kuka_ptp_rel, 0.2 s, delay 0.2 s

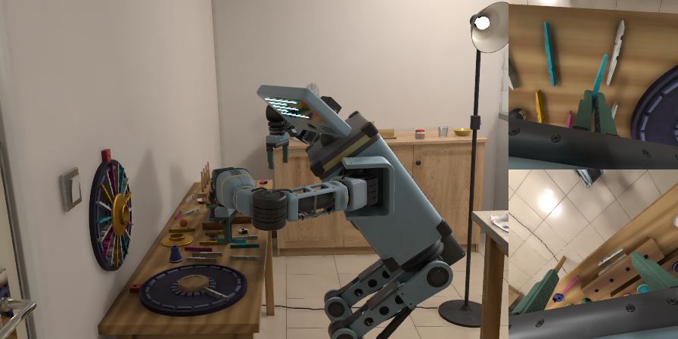R joints 145 69 -73 133 -59 110 -81, 340 -297 214, -1 0 -100, 48 88 0, 110. L joints 125 39 -85 106 91 -94 56, 512 169 64, 0 -1 -100, 19 98 -1, 6. Torso joints 270. Base. Camera 317 1809 678, 6 -97 -23, -100 -5 -5

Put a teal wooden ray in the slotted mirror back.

R: PTP_REL {A1 0.19, A2 -0.07, A3 0.11, A4 -0.11, A5 0.18, A6 0.14, A7 0.05}
L: PTP_REL {A1 0.56, A2 0.47, A3 -0.30, A4 -8.08, A5 -0.66, A6 0.02, A7 -15.52}
L: GRIP(0.0)
SET_torso({t1 -1.3})
